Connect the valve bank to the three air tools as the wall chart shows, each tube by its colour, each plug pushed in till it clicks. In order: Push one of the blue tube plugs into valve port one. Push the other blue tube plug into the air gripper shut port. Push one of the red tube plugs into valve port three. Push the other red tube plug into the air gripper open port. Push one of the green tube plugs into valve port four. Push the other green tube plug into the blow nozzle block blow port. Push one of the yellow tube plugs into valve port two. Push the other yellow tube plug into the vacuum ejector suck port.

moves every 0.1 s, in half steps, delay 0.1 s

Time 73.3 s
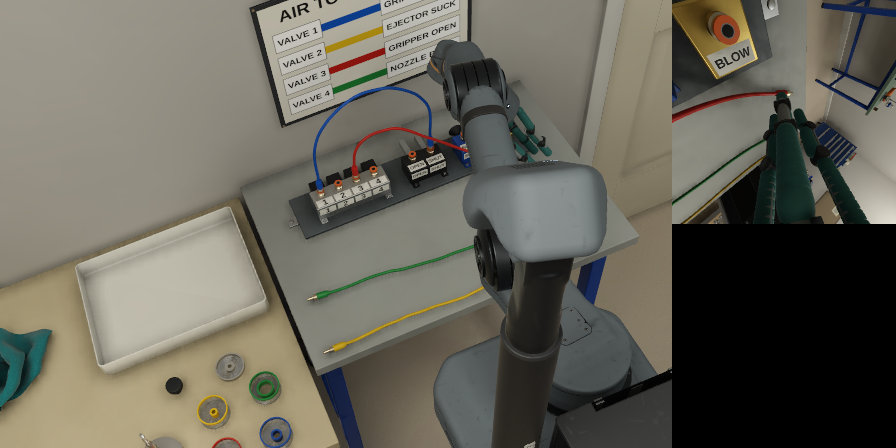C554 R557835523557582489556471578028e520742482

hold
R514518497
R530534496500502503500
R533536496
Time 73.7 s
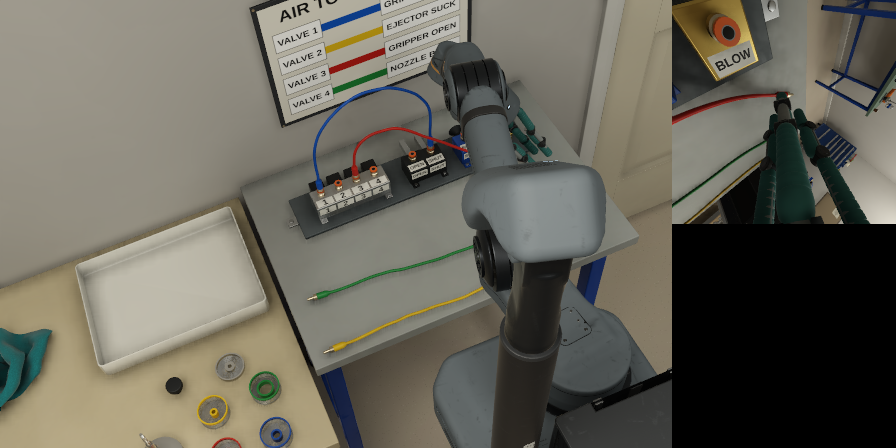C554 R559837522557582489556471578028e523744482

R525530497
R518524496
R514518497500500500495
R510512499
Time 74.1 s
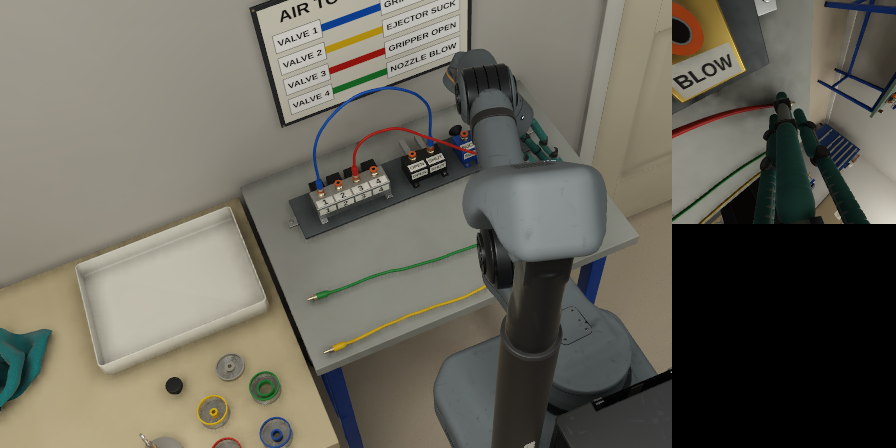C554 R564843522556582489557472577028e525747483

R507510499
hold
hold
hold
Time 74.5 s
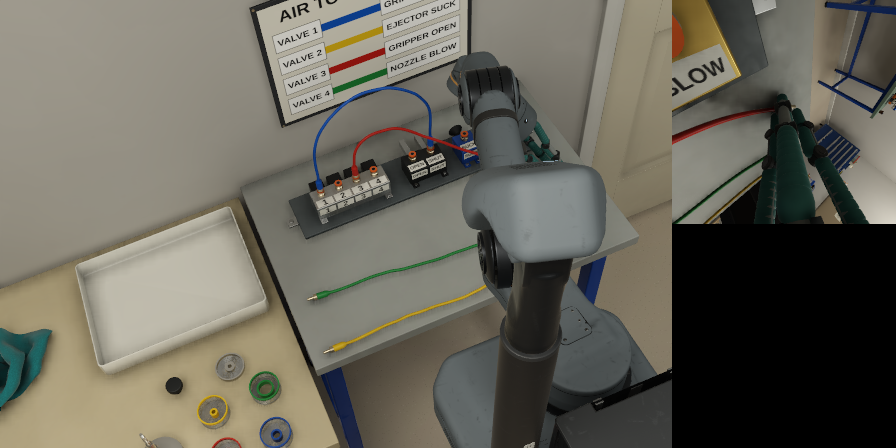C554 R565845522556582489557472577023e526748483

R501504499500500500489
hold
hold
hold
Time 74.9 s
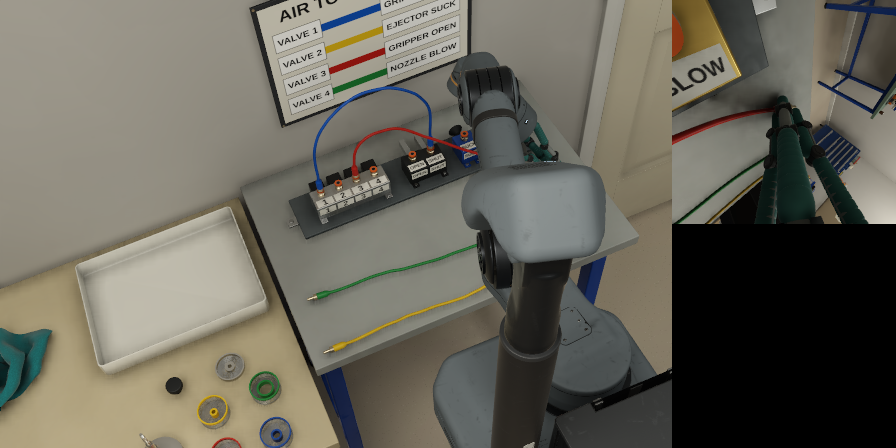C554 R565845522556582490557471577017e526748483

hold
hold
R500500500500500500494
hold
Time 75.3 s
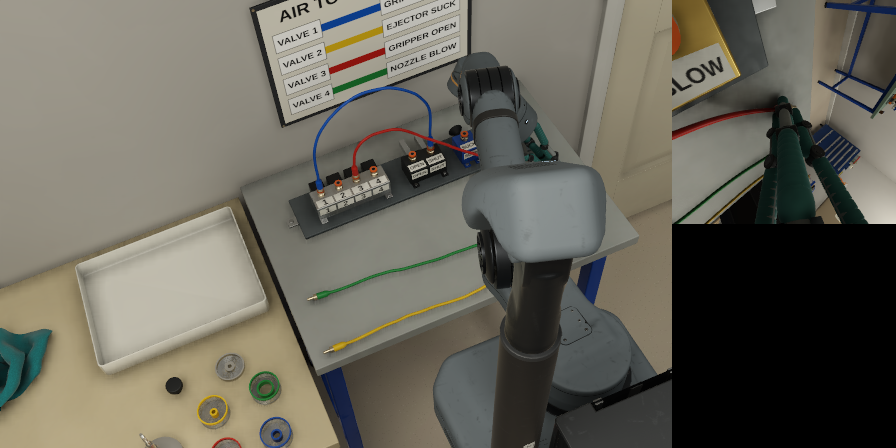C554 R565845522556582489557471577016e526748483

hold
hold
hold
R490470499500500500490
R476442498500502503500
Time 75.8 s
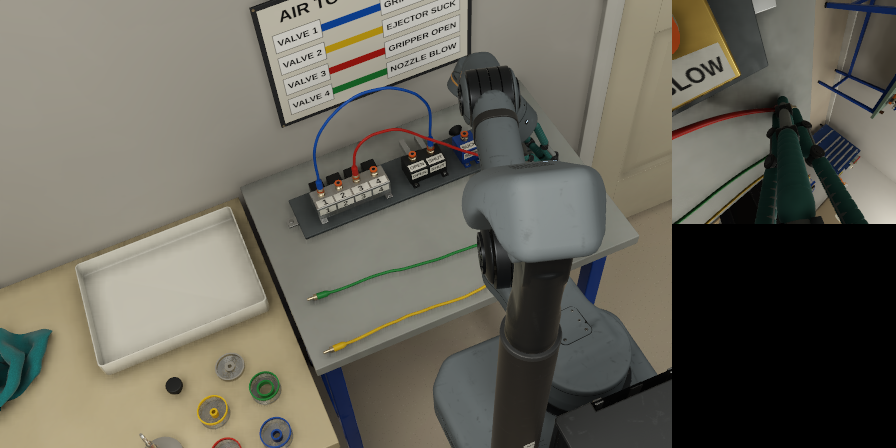C554 R565845521556582489557472577015e526748483

R459434496504504513500
R452440494508508523500
R453452495511510528500
R458462497511512531500
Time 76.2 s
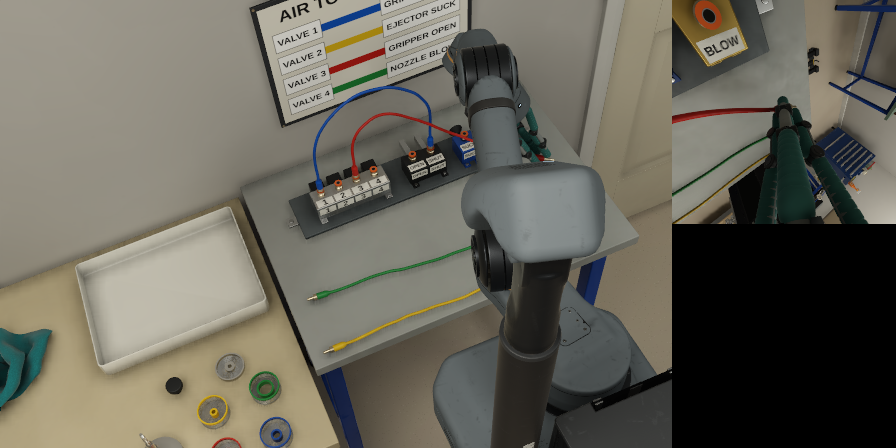C554 R556831521545589492563474574015e524733480

R460468497513512533500
R458472497513512533500
R456474495514512531500
R455476497514512531500
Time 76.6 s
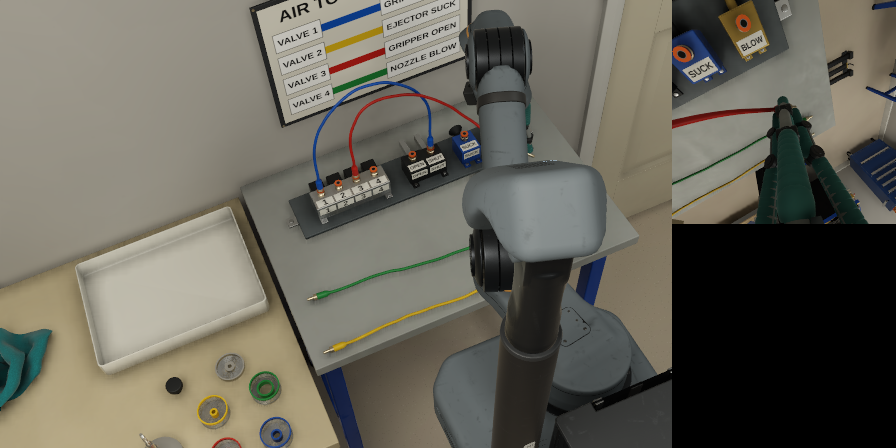C554 R547824520523597499574484566015e528719474

R456480498515510533500
R458482497515510533500
R458482497514512531500
R455484497514512531500
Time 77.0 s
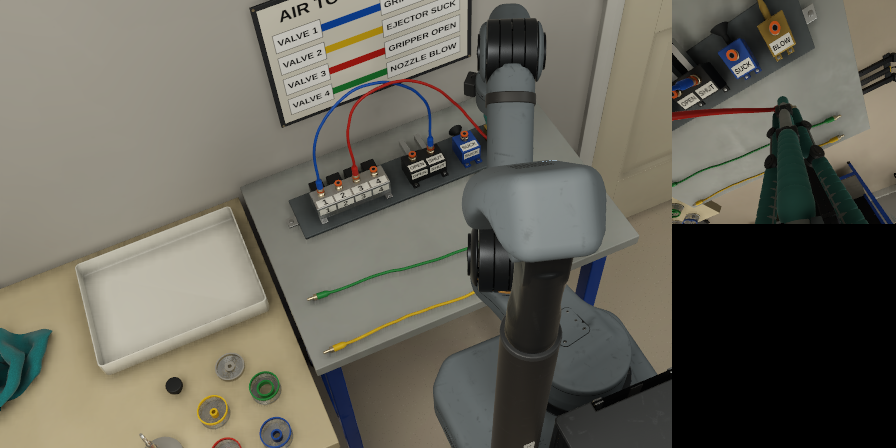C554 R536819519498599511582496557015e532708466

R455486497515510533500e513484473
R456488498515510533500e511488472
R456490498517512531500e511492477
R456492498517512531500
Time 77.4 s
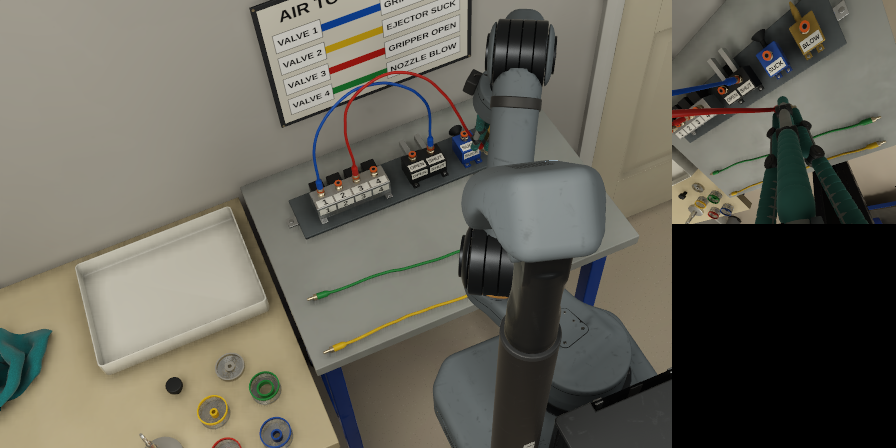C554 R528816519479595522586508551015e534705462

R455494500518510530500
R455496500518510530500
R455498500518512530500
R458498503518512530500
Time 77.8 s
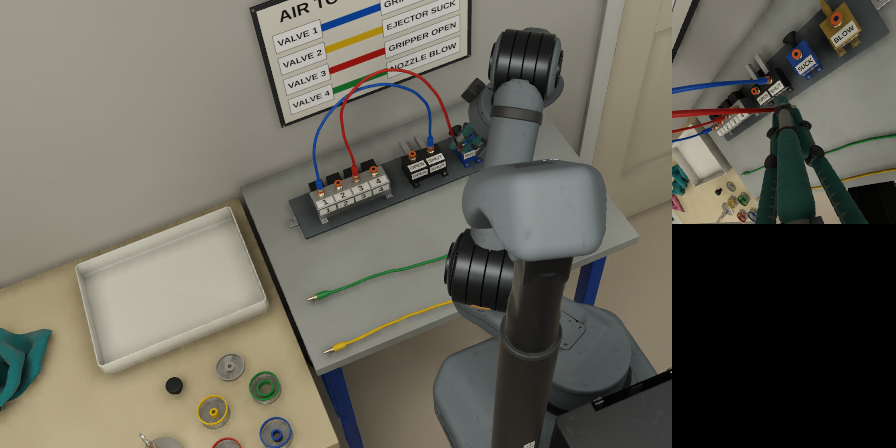C554 R517815518459583538587522544015e535708456

R456502504518510530500
R456504507520510528500
R453508510520510528500
R450512512520510526500
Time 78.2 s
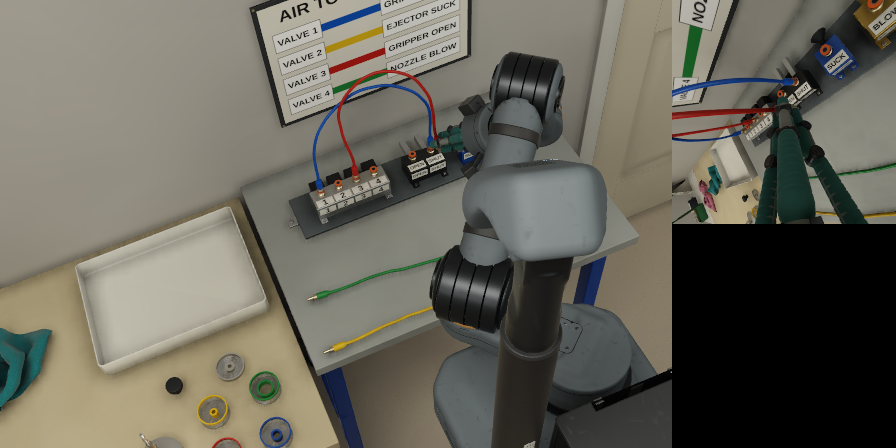C554 R508816519447568551584534542015e535714453

R452516520514508517500
R456520527507504510500
R466518528
R477516525501500501500
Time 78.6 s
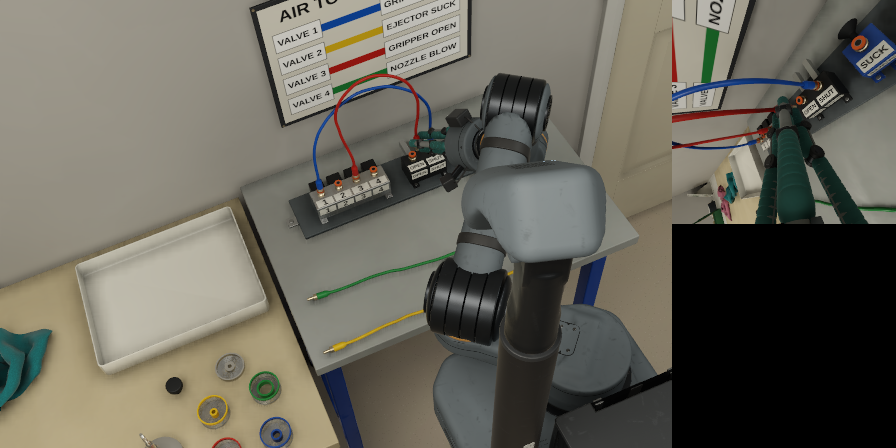C554 R497820525442557558581540542015e531726456

R490508513
R497502503
hold
hold
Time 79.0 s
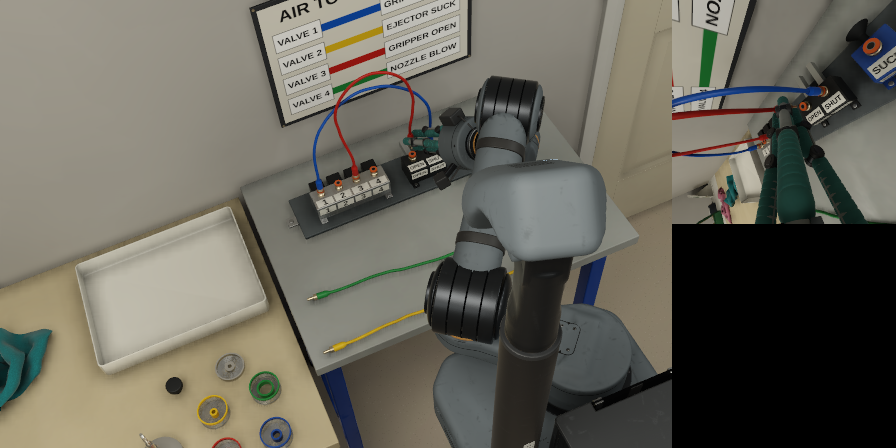C554 R496821526442556559581540542015e531728457

hold
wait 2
R501504499
R501508499
R503510497
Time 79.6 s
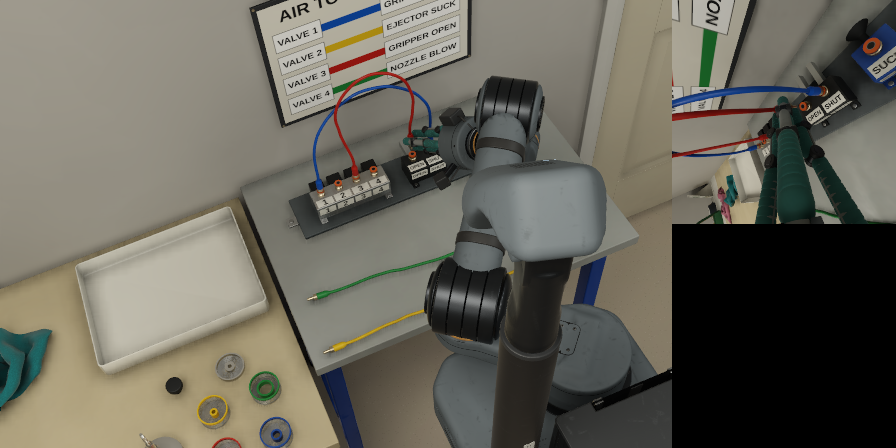C554 R496822526442557559581540542015e531728457

R503510497
R501510499
R500510500
R500510500
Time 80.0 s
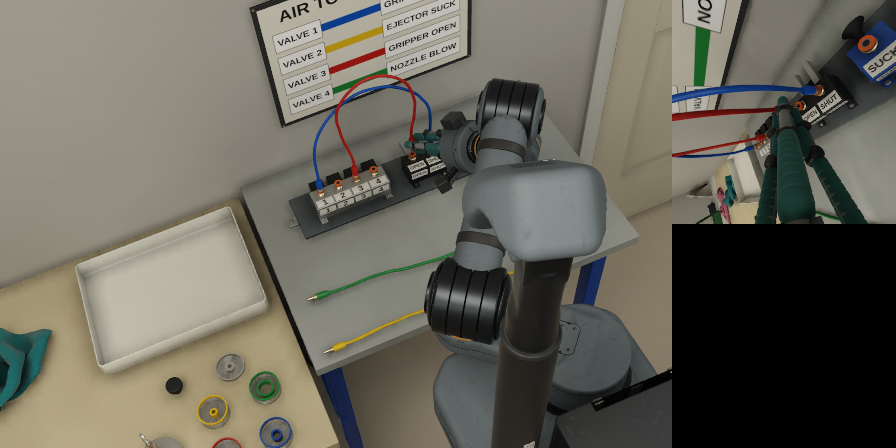C554 R497824526442556559581540542015e531730457

R500512500
R500512500
R500512500
R500512500
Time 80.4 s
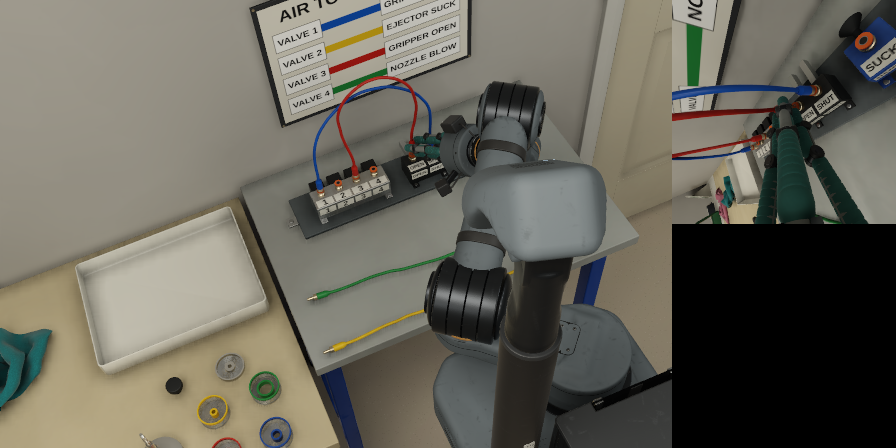C554 R497826526442556559581540542015e531732458

R501514499
R501518499
R501518499
R501520499
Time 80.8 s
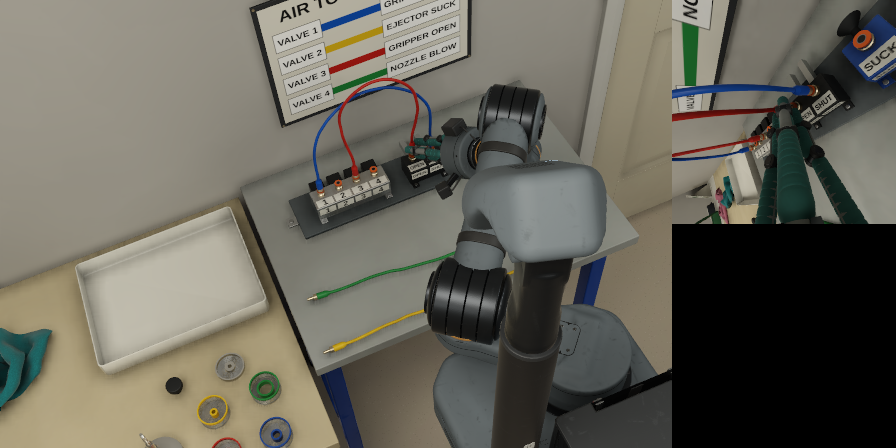C554 R497828526441555559581541542015e532734458

R503524497
R503530497
R501534496
R500500503499500499500
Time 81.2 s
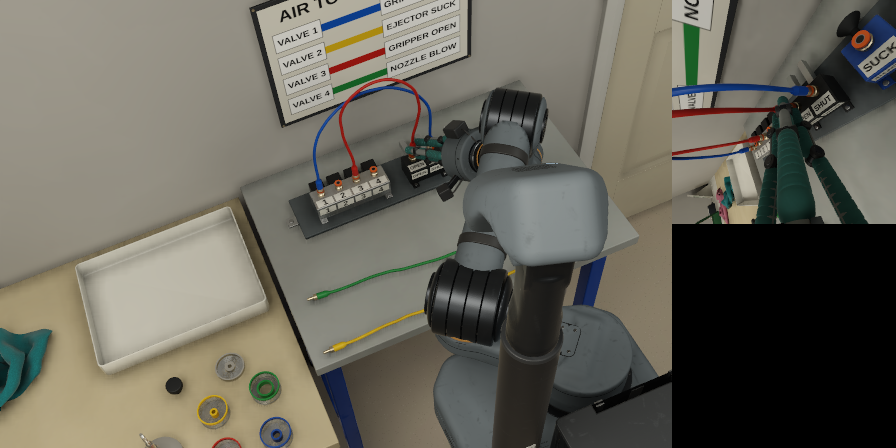C554 R497828526441554560580541543016e532736458

hold
hold
hold
hold
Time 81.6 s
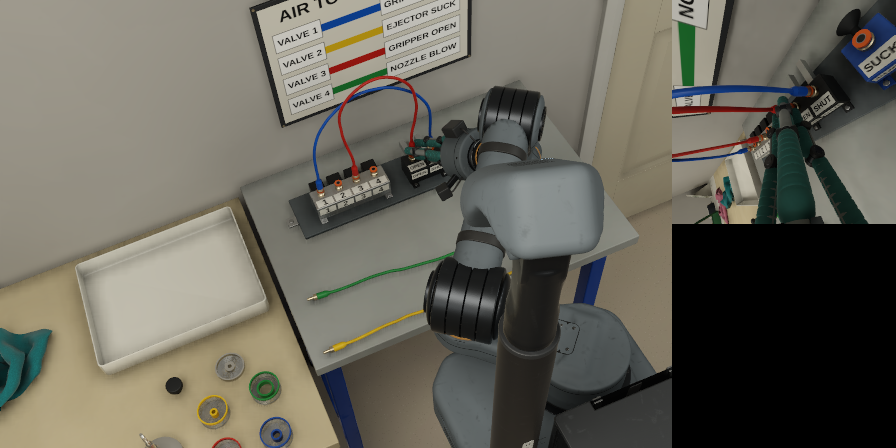C554 R496829526441555559581541543015e532735458

hold
R501498501501500501510
R501498501501500501507
hold
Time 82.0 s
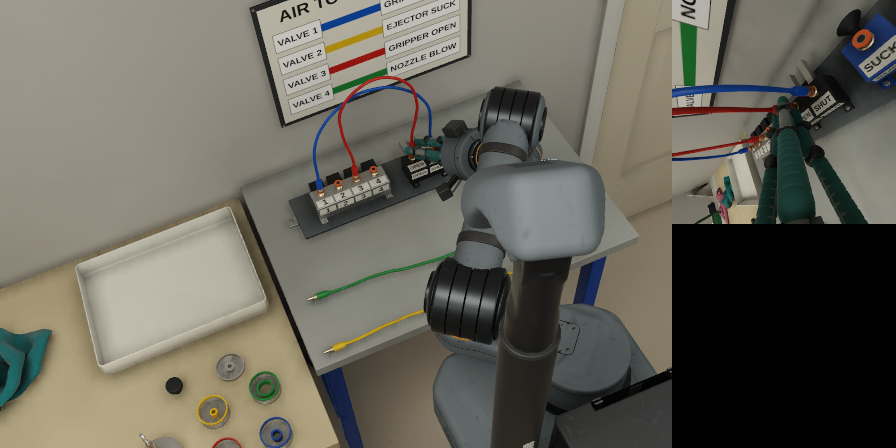C554 R497828526441554560580541543016e532735458

hold
R499494499
R499478499
R501472499
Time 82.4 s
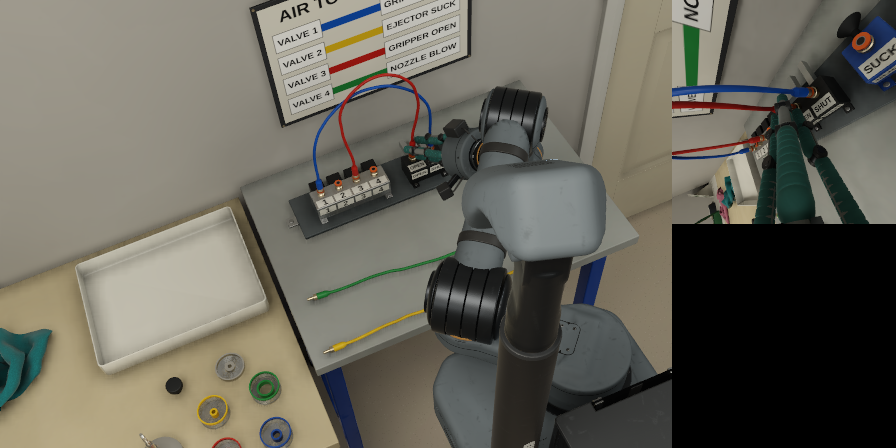C554 R497828526441554560580541543022e532735458

R501482499
hold
hold
R499502501500500500485
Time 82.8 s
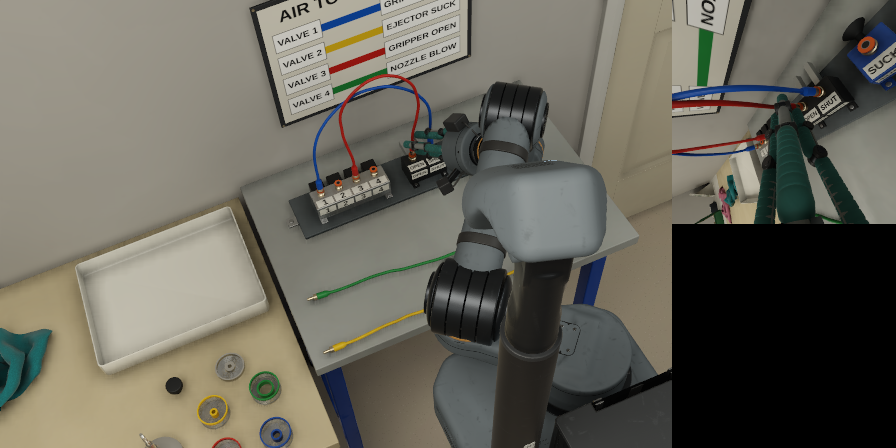C554 R497824526441554560580541543022e532731457

R500500500
hold
hold
hold
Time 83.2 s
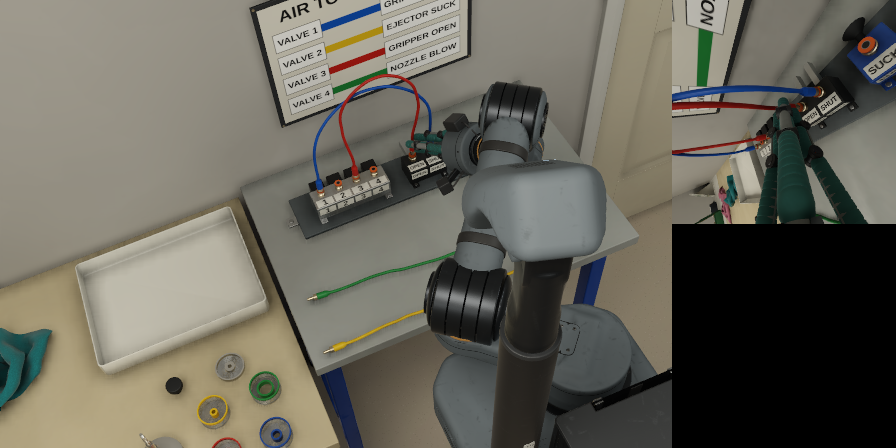C554 R497824526441554560580541543009e532731457

R500502500500500500497
hold
hold
hold
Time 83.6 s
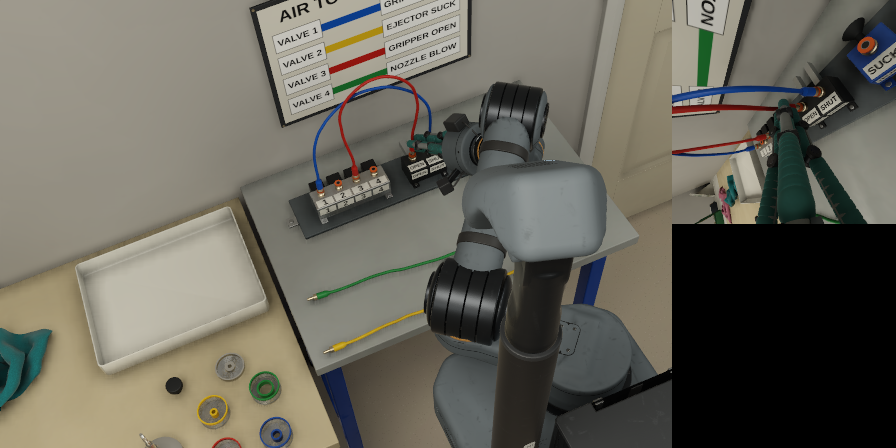C554 R497824526441554560580541543007e532731457

hold
R499504501
R499508501
R499512501
R500518500
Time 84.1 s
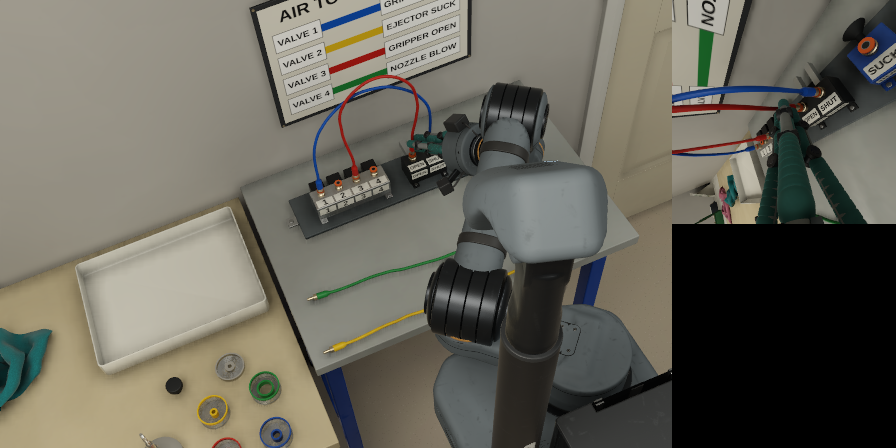C554 R497824526440553560580541543007e532732457

R500522500
R497526500
R497530500
R497534500
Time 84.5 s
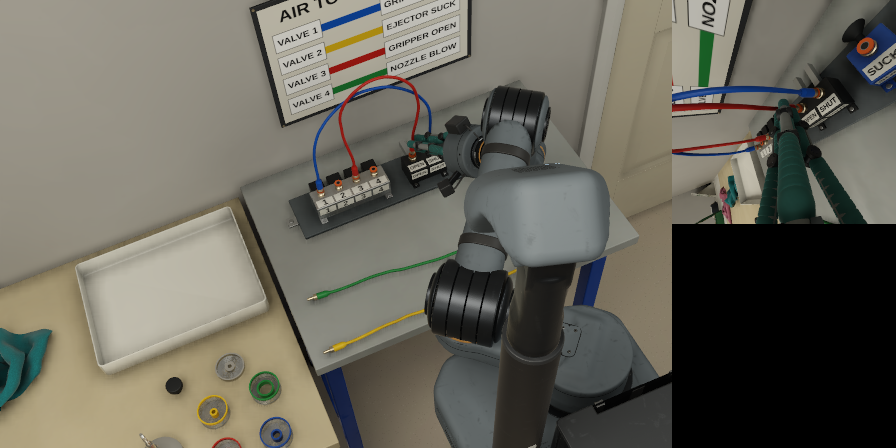C554 R497824526440551561580542544008e533734457

R499504504500500500500
hold
hold
hold
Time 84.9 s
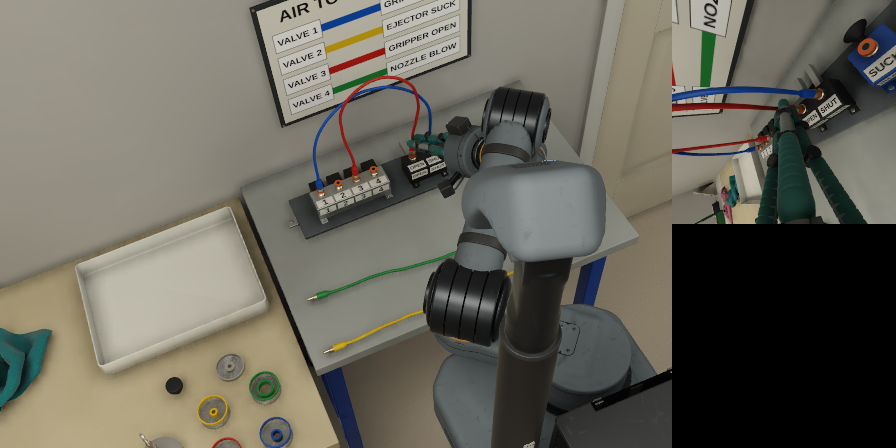C554 R497824527439550562579542544007e533734457

hold
hold
hold
R499508504496500496500
R500514503493500493500
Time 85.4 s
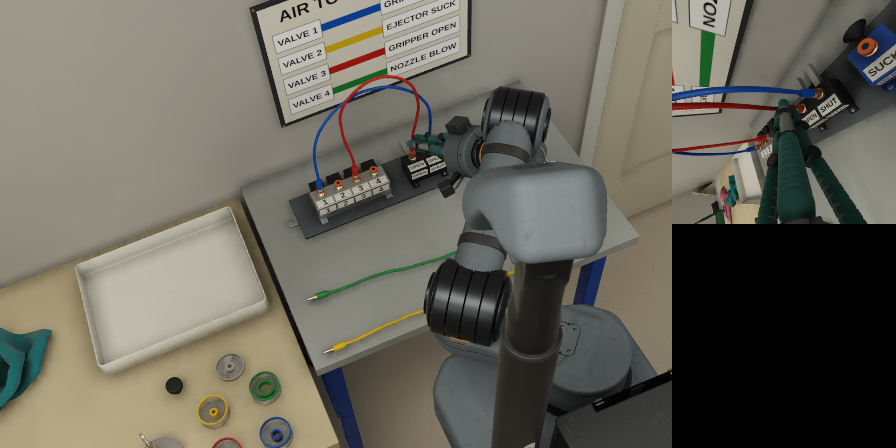C554 R497824527439551561579542544007e533734457

R500520503493500493500
R500524503
R500530503
R499534501
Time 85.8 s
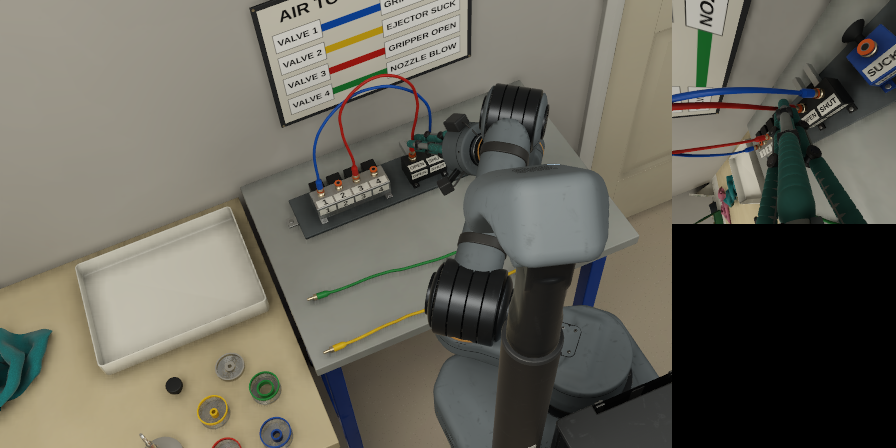C554 R497824527440553560580541543008e532733458

R500538500
R499542501
R499546501
R499506507499500499500
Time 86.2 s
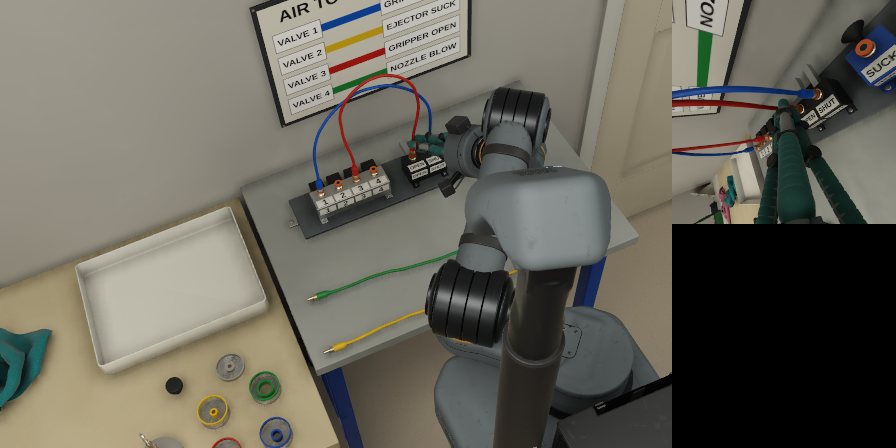C554 R497825527440551561580541544008e533735458

hold
hold
hold
hold
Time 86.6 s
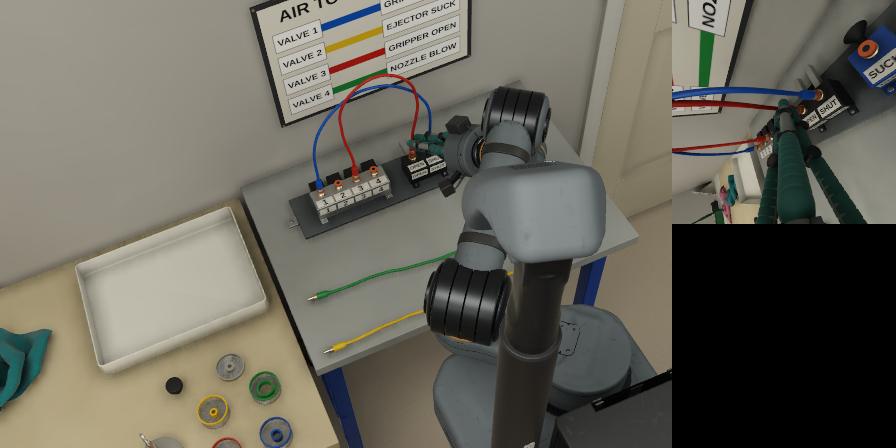C554 R497824527439551561579542545007e533734458

hold
R500506506499502499512
R500506506497502497500
R499506504489500491500
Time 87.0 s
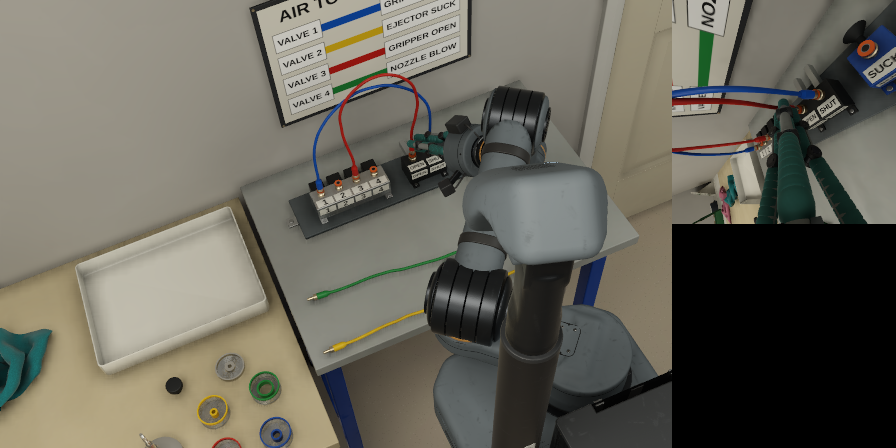C554 R497825527439551561580542544011e533734458

R494504503482500484500
R491504503479502481500
R493504501480502483500
R499502501489502489500
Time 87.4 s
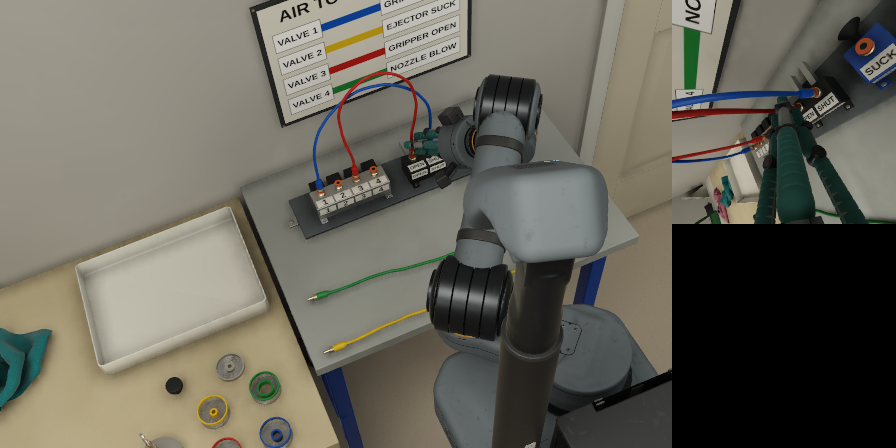C554 R496825527446565553584538538020e528726459

hold
R501500499499500499500
R500500500
hold
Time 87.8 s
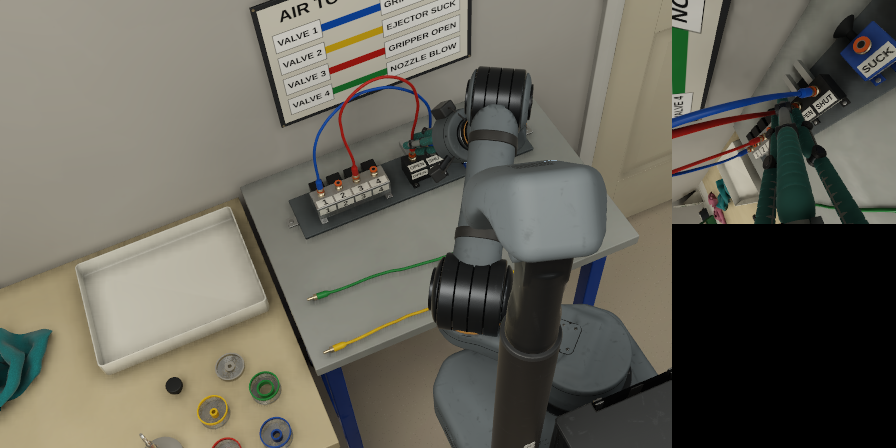C554 R497825527449569551586536536020e527724459

hold
hold
R500494497
R500490497500500500480
hold
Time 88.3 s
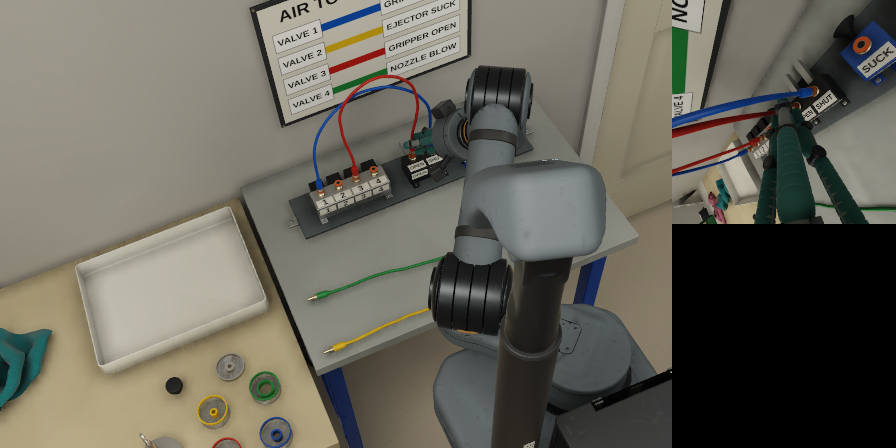C554 R497825527449569551586536536020e527724459

R499498499
hold
hold
hold
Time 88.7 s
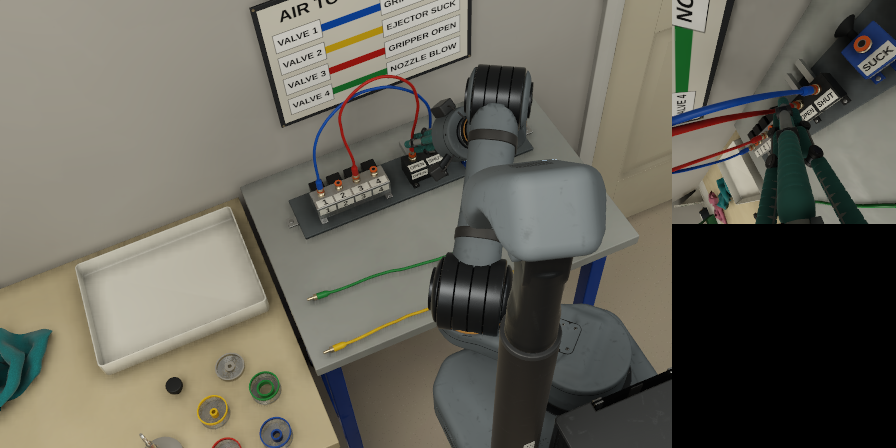C554 R496824527449569551586536536012e527723459

hold
hold
R499502499
R497504497
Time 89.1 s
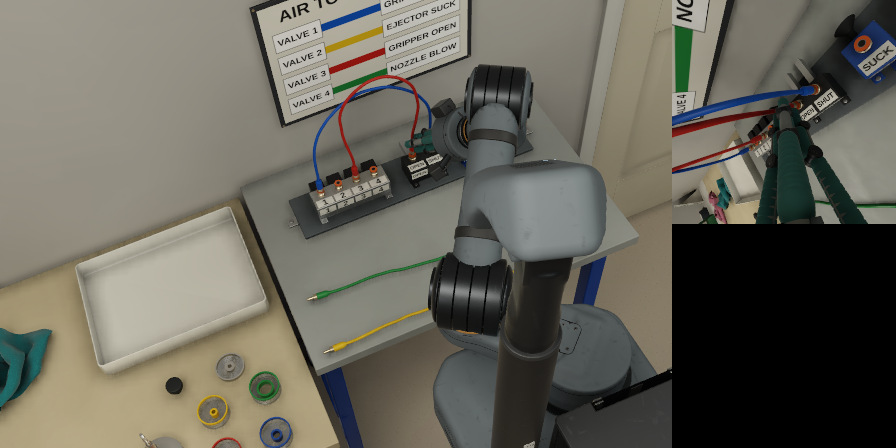C554 R496824527449569551586536536011e527723459

R497508497
R497512497
R497516497
hold
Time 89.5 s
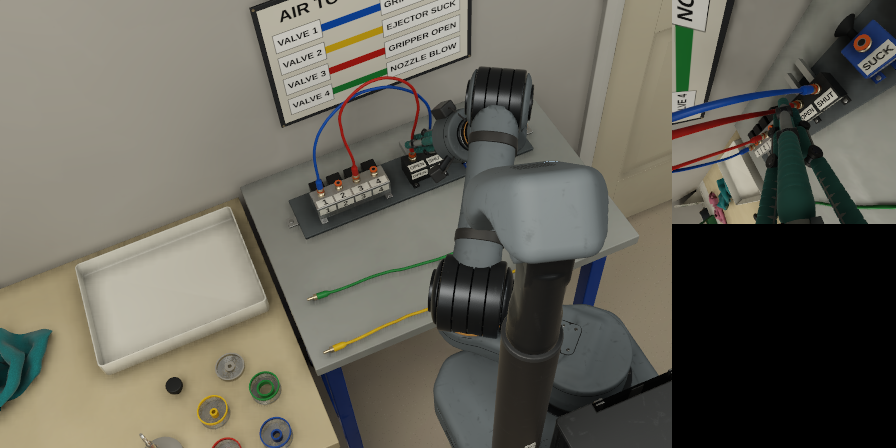C554 R496824526449568552586536537011e527724458

hold
R497516497
R497520497
R496524496
R496528496
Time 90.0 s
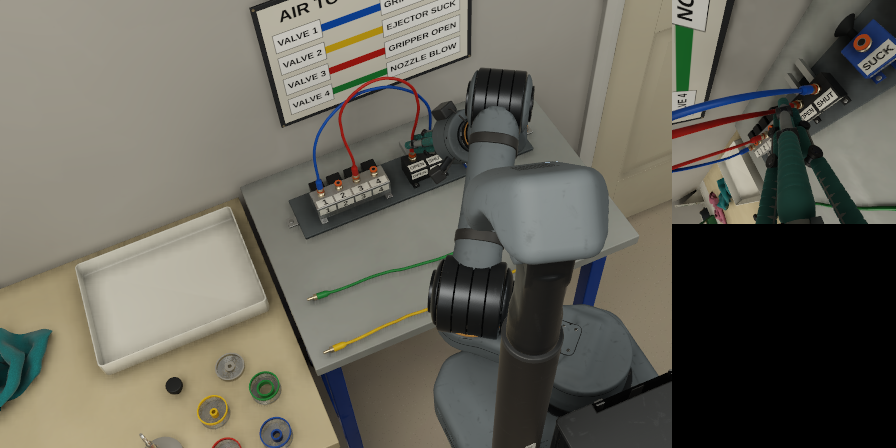C554 R496824526448568553586537537011e527724458

R496532496
R494536494
R494540494
R496538496
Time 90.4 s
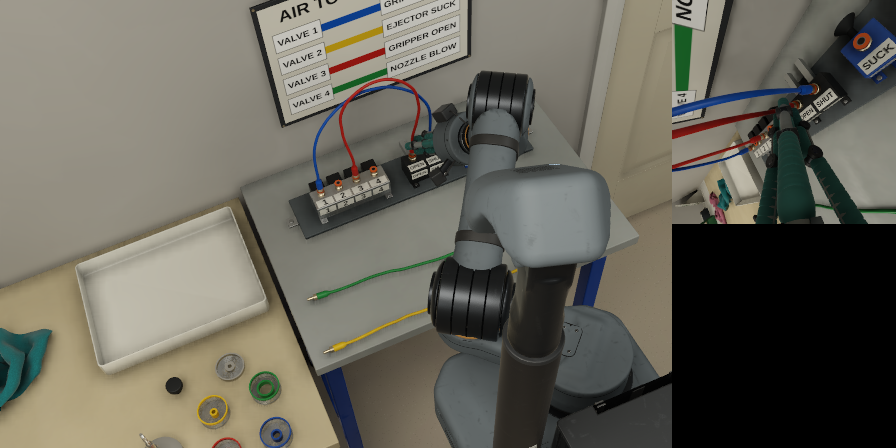C554 R496826526448567553585537537011e527726458

R499504501496500499500
hold
hold
hold
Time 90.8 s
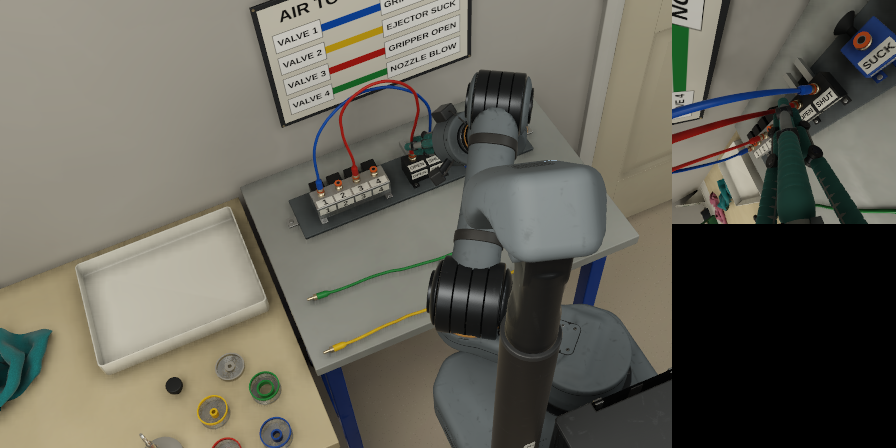C554 R496826527448568552586537536011e527725458

hold
hold
hold
hold
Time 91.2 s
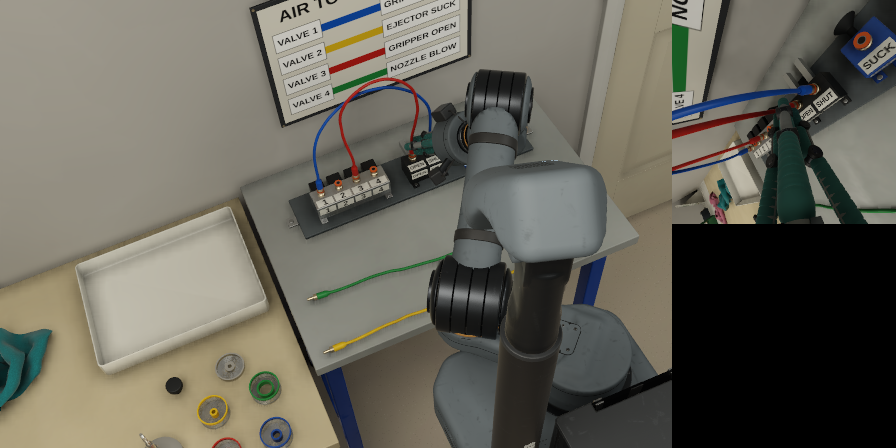C554 R496826526448568552586537536011e527725458

R500504500499500499517
R500504497
R499504499499498499500
hold
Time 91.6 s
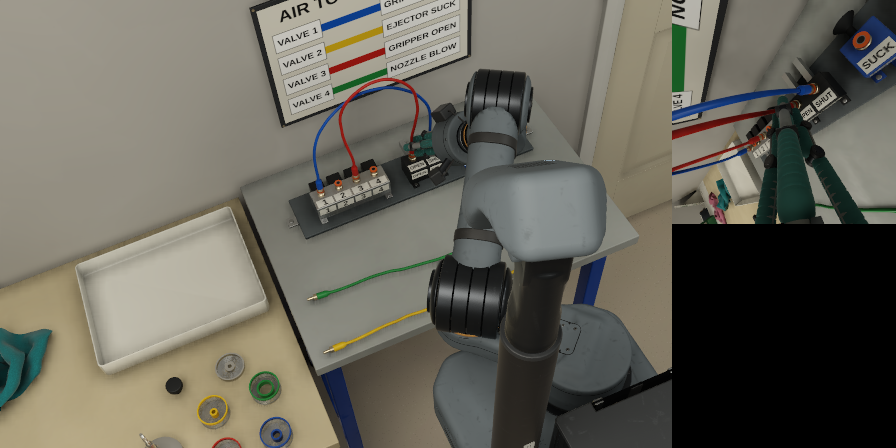C554 R496826526449568552586537536023e527725459

hold
R507490490
R517474477
R520458458497500497500
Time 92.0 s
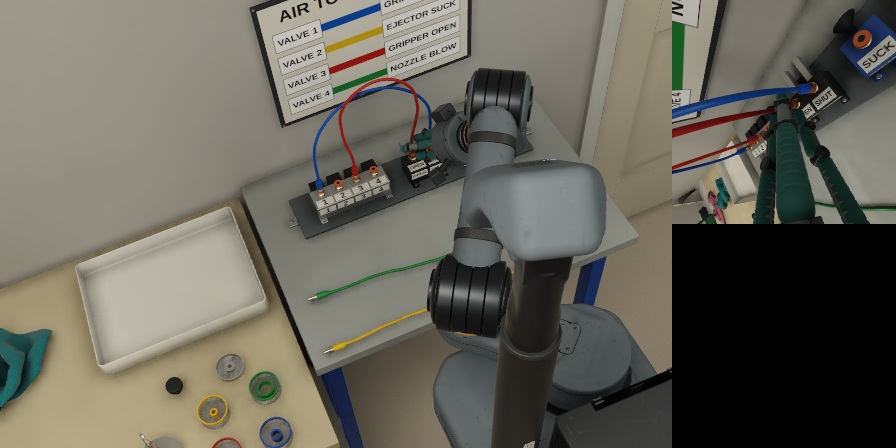C554 R497825525449569551586536537028e528722457

R520450438493500496500
R509452421486498491500
R491460411477496486500
R472472406472494483500
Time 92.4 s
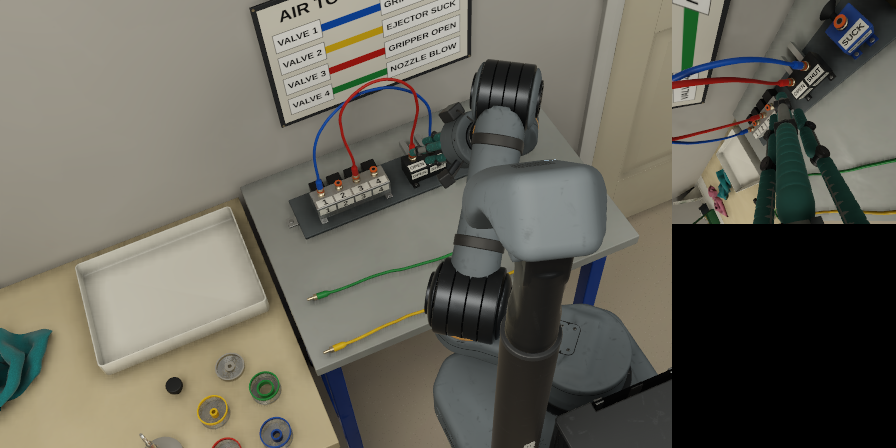C554 R500815513451573548587535535028e527711449

R458486404469492486500
R450498406468492490500
R443506411468492493500
R435514415469492497500
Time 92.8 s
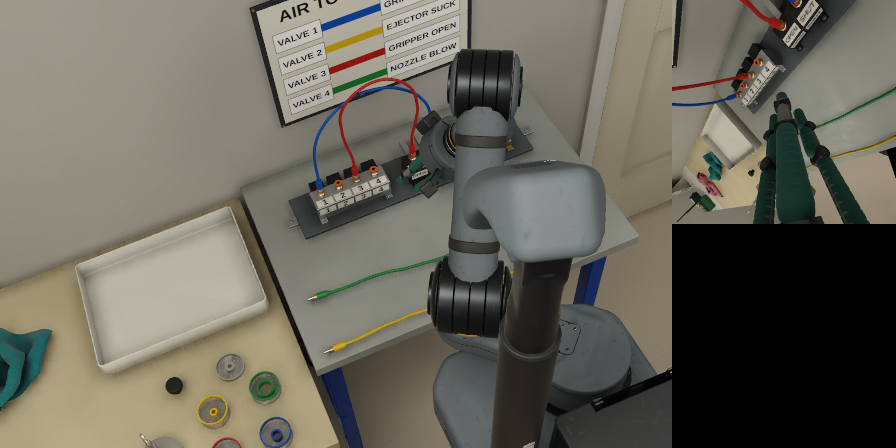C554 R492811492458586529589533531028e518697441

R430522418469490500500
R428530425470490504500
R425534430470490510500
R425540436470492513500
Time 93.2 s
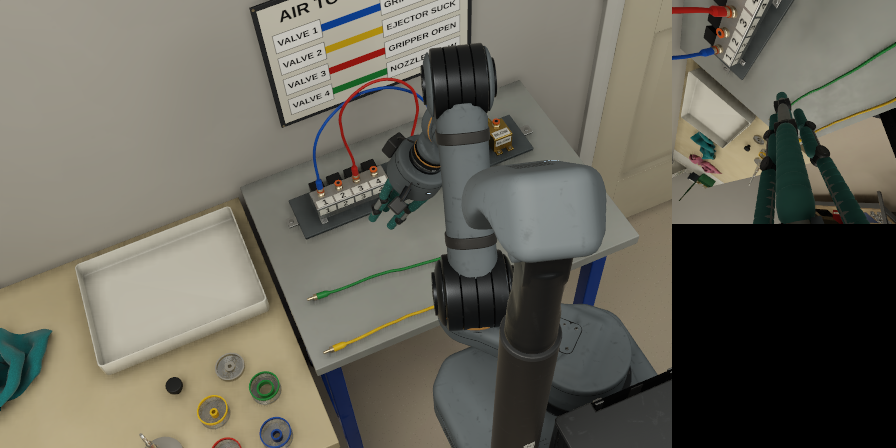C554 R477816475458590507588539529028e510696443

R427546440472492517500
R430552449477494517500
R435556460484496513500
R449552471491498508500
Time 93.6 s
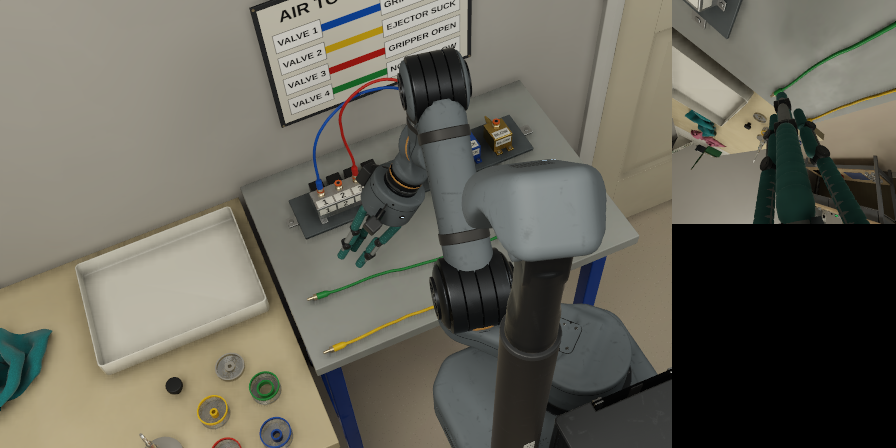C554 R461826462449585486581553524028e502708452

R463544483
R479528493
hold
hold
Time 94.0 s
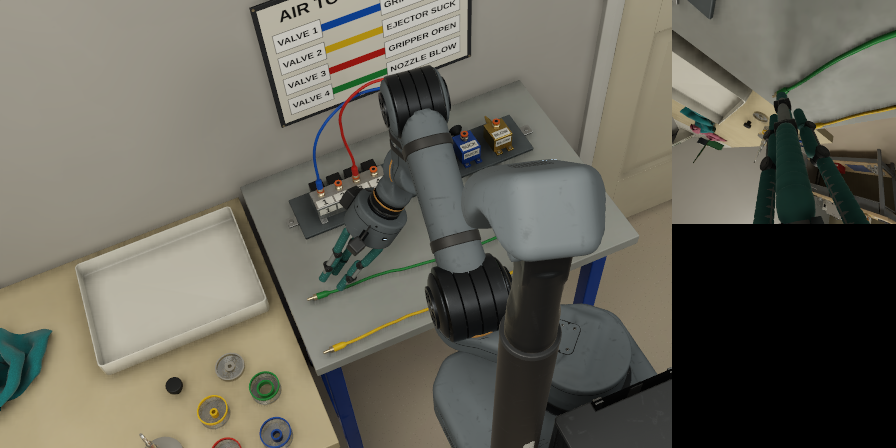C554 R453835457446582482579557523028e496718455

R500500500
hold
R492512497
R479528496501498501500
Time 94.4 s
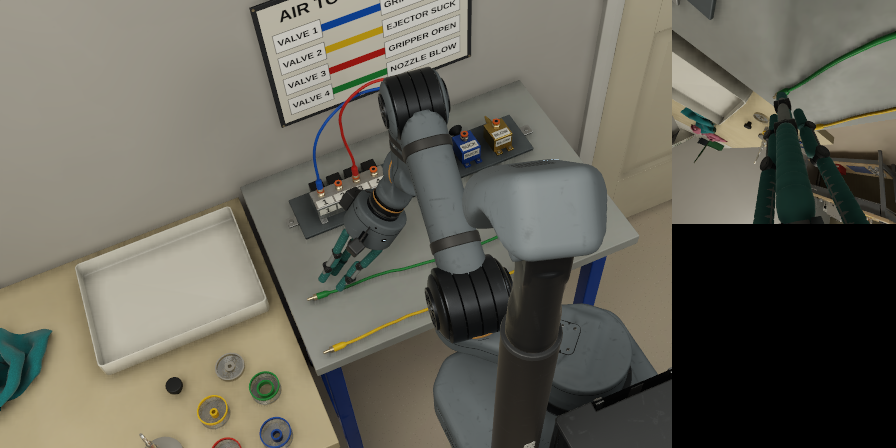C554 R452835457446582482579557523028e496718454

R473536496
R476534496503498500500
R482528496
R487520496501500501495
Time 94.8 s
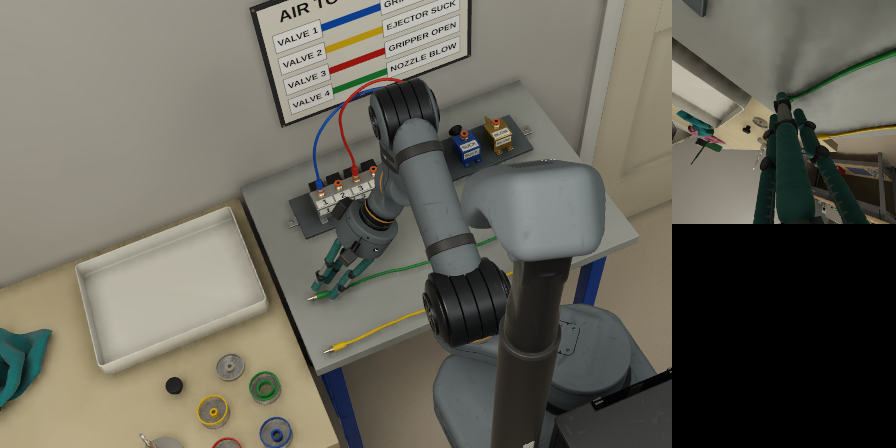C554 R448842456446582482578557525028e492725455

R492514497
R493510499
R493508496
R493508496499500499489
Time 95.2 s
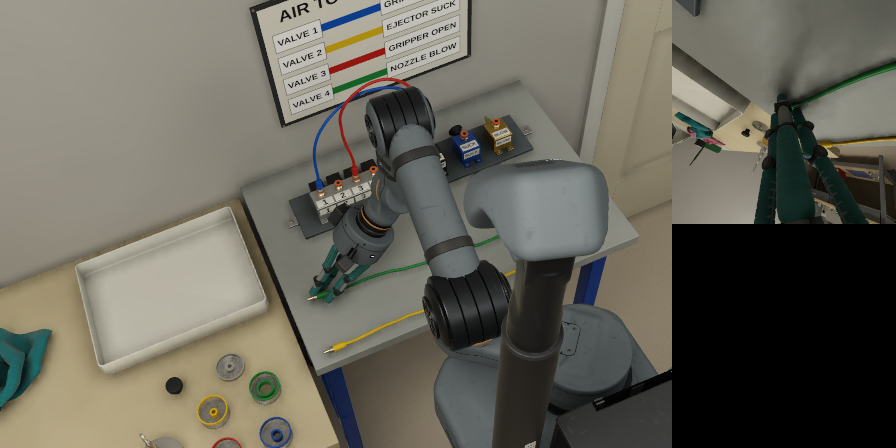C554 R446845456445582483578558525023e490728455

hold
R494506494
hold
hold
